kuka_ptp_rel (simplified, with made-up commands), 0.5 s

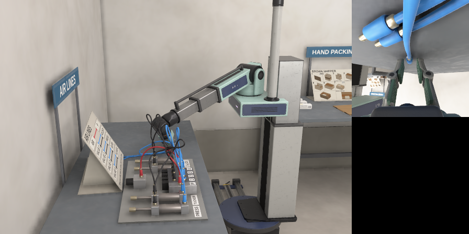R joints -34 74 125 125 -24 -111 -34, 553 237 844, -27 -64 -72, 92 -39 0, 26. Torso joints 718. Base. Camera 632 2211 1591, -5 -96 -28, -100 6 -1

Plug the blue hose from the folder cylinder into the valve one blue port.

GRIP(0.0)
